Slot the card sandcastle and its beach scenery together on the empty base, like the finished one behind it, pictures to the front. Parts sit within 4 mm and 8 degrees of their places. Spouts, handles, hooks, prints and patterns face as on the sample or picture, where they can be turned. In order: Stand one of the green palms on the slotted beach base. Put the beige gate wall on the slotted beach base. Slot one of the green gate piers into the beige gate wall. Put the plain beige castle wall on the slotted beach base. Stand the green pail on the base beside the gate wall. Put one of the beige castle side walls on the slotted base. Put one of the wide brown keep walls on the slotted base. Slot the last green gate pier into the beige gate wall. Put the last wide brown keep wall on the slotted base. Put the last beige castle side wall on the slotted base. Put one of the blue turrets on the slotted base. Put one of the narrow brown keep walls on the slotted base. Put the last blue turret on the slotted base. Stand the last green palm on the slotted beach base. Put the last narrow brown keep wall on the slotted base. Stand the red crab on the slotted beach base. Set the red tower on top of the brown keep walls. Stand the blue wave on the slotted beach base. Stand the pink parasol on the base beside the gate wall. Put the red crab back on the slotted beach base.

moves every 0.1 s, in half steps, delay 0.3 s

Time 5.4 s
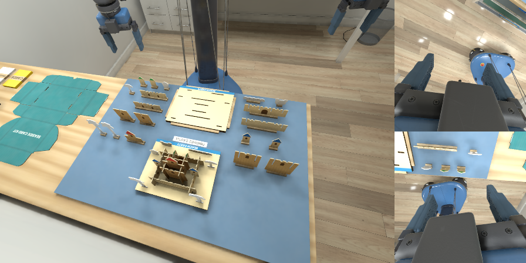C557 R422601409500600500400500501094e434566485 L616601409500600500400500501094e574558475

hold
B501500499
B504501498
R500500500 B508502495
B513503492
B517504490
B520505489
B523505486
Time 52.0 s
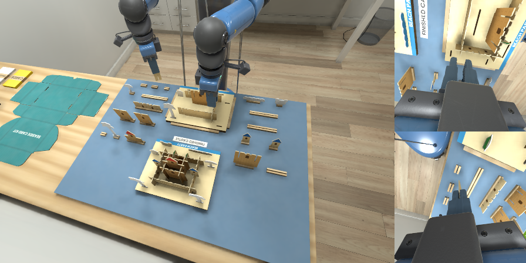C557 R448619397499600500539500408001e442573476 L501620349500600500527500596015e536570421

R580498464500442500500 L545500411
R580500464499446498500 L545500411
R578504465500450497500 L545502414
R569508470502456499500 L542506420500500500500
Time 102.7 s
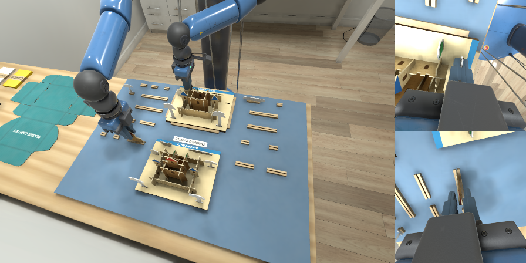C557 R425633335500600499473499404015e435551412 L474641394500600499527501596002e541573438

hold
hold
R500500500 L500498500
R500488500 L500488500
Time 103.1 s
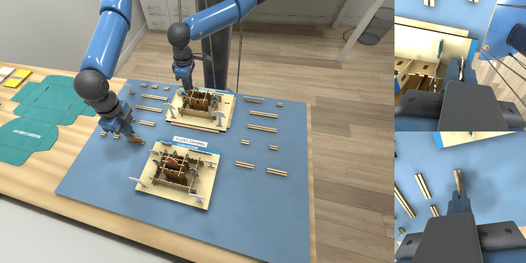C557 R425633335500600500473500404002e435551411 L474642394500600500527500596012e541573438

R500470500 L502474499
R511446507 L511470501
R527424516 L525472505500500500503
R547420528 L553480507
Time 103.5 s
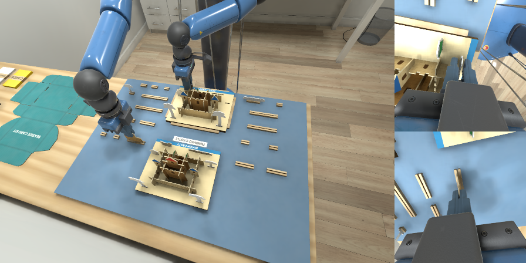C557 R425632335500600500473500404001e435551412 L474640394500600500527500596012e541573438

R566428538 L580490508
R580444545 L596496505
R586454548 L603500501
R590466550 L604500493
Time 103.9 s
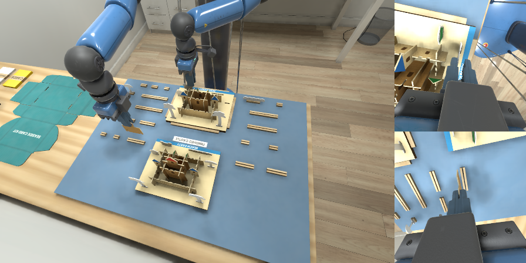C557 R430618338500600499473499404001e438557419 L481634395500600500527500596013e546573441

R591474551 L601500483
R591482551 L597502472
R594488552 L594502465
R595494553 L590502455
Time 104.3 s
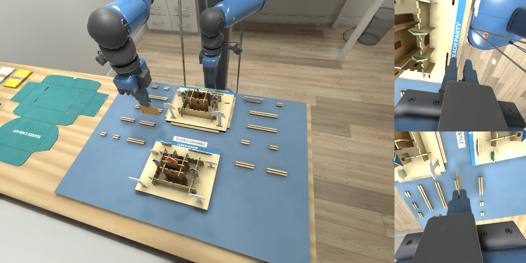C557 R449607349500600499473499404001e445563428 L503634395499600500527500596015e558571453

R594500552 L589504448
R587512547 L582510446
R575524541 L571516448
R550528528 L549518461
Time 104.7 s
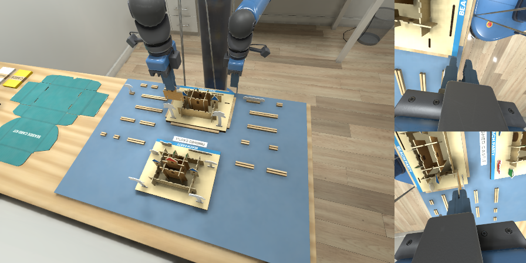C557 R472604362500600499473499404001e452566438 L526634386499600500527500596015e553570461

R526528515 L526518478
R510518505 L509512489
L502504496
hold
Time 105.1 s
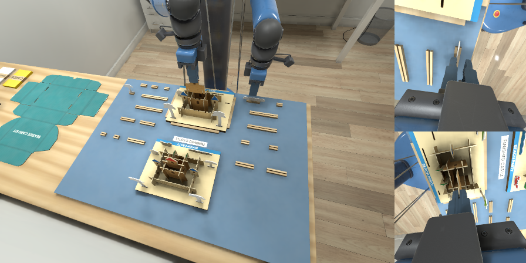C557 R486609369500600499473499404001e455567442 L540638377499600500527500596015e548572456

hold
hold
hold
hold
